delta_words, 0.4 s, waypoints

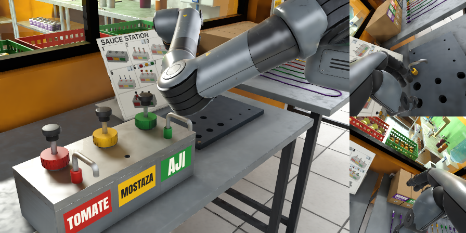R 348 76 1352, 0 100 -1, -49 1 87, 96, tips 17 -13 122, 29 106 123, 6 107 125, -18 107 121. L 45 378 1088, 2 100 -1, -39 0 -92, 29, tips 16 -24 123, 26 -70 125, 6 -70 124, -13 -40 67. Base. Camera 543, 1 43 90, 100 -3 0

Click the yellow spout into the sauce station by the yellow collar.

R right 0 tipaway 0r500500500 L right 52 down 44 away 134 ccw 6 tipleft 1 open 1t500501500i500501500m500500500r500500500
